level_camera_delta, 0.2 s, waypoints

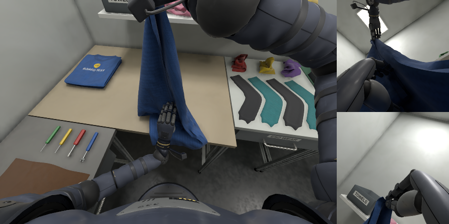R -34 60 400, -36 50 79, -21 -87 45, 0, tips 15 39 125, 21 49 125, 3 45 125, -13 47 121, -28 49 110. L 28 486 352, 26 -13 96, 3 99 12, 90, tips 15 6 124, 21 -99 125, 4 -99 126, -13 -100 122, -27 -96 106. Base. Head 0 54. Camera 596, 0 81 58, 100 0 0

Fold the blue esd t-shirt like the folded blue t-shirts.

R500499499500500500500t505536482i498481491m503491495l500500500 L500500499500500500500t500500500i500500500m500500500r500501500l500498499 B500500500
